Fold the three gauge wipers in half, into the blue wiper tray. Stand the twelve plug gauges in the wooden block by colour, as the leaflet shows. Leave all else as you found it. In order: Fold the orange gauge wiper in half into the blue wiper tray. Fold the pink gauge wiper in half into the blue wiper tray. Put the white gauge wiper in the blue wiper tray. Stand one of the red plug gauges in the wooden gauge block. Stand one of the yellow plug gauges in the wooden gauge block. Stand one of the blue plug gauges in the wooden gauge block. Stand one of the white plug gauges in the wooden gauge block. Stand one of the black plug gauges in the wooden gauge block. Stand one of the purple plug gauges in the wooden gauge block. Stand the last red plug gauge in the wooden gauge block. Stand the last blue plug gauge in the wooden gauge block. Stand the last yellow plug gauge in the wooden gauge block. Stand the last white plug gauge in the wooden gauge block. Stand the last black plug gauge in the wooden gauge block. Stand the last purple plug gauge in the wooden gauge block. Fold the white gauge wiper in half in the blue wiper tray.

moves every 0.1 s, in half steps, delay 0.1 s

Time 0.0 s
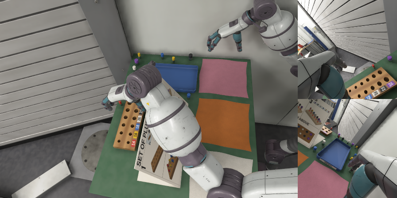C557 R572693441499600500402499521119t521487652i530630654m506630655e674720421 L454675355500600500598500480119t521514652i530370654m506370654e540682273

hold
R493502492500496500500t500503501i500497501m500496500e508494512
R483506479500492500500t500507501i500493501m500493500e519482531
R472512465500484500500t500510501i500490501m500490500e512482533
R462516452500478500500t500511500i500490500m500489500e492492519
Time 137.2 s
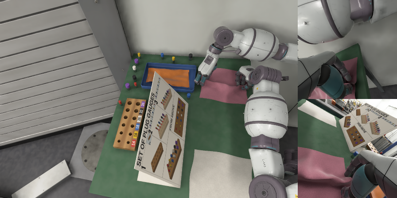C557 R548730422495600503428498430027t521533654i530581655m506580654e672700417 L595730409494600501514502401007t522455652i529428654m506427654e576689271

Rt500507499i500495500m500496500 Lt500496499i500505499
Rt501507498i500498499m500498499 Lt500501500i500501500m500501500
R498504499t501515497i500493498m500496499 Lt500503501i500499501m500500501
Rt502519495i500490497m500494498 Lt500504502
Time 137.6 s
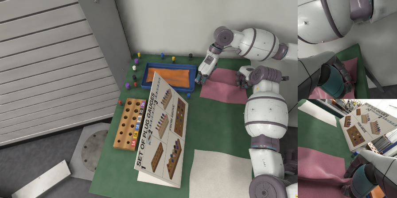C557 R548730422495600503428498430015t521540652i530576654m506576654e672700417 L595731409494600501514502401002t522453651i529430653m506429653e576689271

Rt502517495i500490497 L498506499t500504502i500498501m500499501
Rt501509497m500496499
R500502500t500502500i499498500m500499500 Lm500501500
Rt500498501i499500501m500501501 Lm500501500
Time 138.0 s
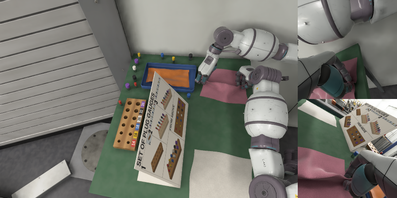C557 R548730422495600502428498430000t523551650i530570652m506571652e672700417 L595730409494600501514502401003t522453652i529430653m506428654e576689271

Rt499496501i500501501
Rt500496502m500501501
Rt500496502i500502501
Rt500497501
Rt499500500i500499500m500499500 L498506499t500502501i500500501m500501500
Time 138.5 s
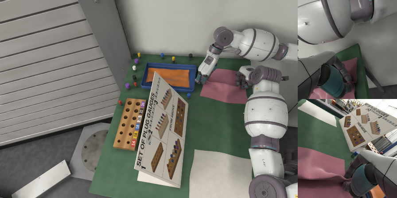C557 R548730421495600502428498430005t522546652i530571654m506572654e672700417 L595730409494600501514502401002t522453652i529430654m506429654e576689271

Rt501507498i500495499m500497499 L498504499t500496499i500504499m500503499
Rt501514495i500491497m500495498 Lt501489496i500508497m500505498
Rt502514495i500491496m500495498 Lt501485495i500511496m500506498
R500500503i500491497m500496499 L500502500
hold
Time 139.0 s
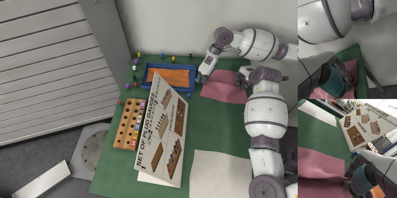C557 R548731422495600502428498430000t522551651i530570653m506567652e672700417 L595730409494600501514502401000t522451651i530432653m506432653e576689271

R500500500 Lm501504498
Rt501511496
Ri499491497m500499500 Lt501486495
Rt501512496
hold
Ri500490497
Rm500498500
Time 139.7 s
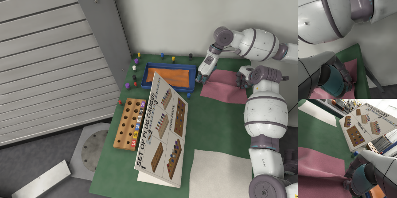C557 R548730422495600502428498430000t522551651i530569654m506566652e672700417 L595730409494600501514502401000t522451652i530432654m506433653e576689271

hold
Rt501513495i499489496
R500500500 L501500498
R500492500 L501492498
R500480497501500498500 L502480497502502501500
R499466494501502498500 L501468496503504502500
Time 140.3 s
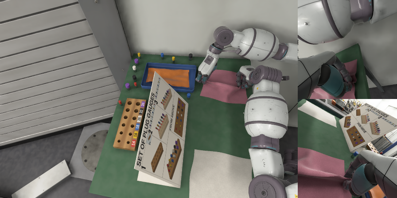C557 R548729422495600502428498430000t522551651i530569654m506565653e672700417 L595729408494600501514502401000t522450652i530432654m506433653e576689271

R500460490501502498500 L501462493503504502500
R499456489501502498500 L500456490504506501500
R497454488501502498500 L500452490504506501500
R494452488 L497452490505506504500
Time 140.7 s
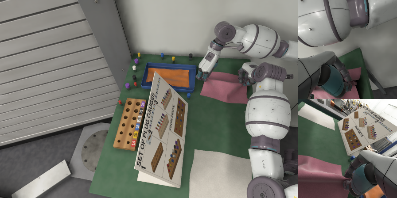C557 R548721420496600504427500431000t522551651i530569654m506565653e671699419 L595721407492600504510505401000t522450652i530432654m506434653e574687269

R496454486500502500500 L497452490505506504500
R493452487500504500500e483498499 L496452489508506503500
R493454487500504500500 L494452488508504503500
R490452484 L492454484509504505500e481482479
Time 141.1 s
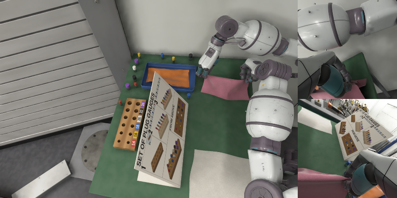C557 R547709417496600504426500433000t522551651i530569654m506565653e667698420 L594709405489599510506511401000t522450652i530432654m506434653e569684266

R490454484502502501500 L492454484508506506500
R487454484 L490456484508506506500
R487456484502502501500 L490456484509504505500
R487454484502504501500 L490456484511504506500
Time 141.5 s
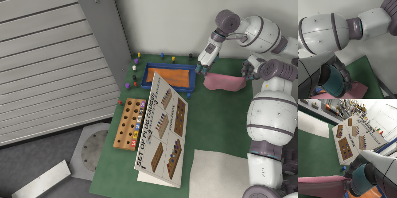C557 R545701414495600505425500434000t522551651i530569654m506565653e664696421 L592701402485598516502516401000t522450652i530431654m506434653e566681262

R487454484 L490458484511504506500
R488458486 L491460485509504505500
R492466488500502500500 L492466488508504503500
R493476492 L492476491
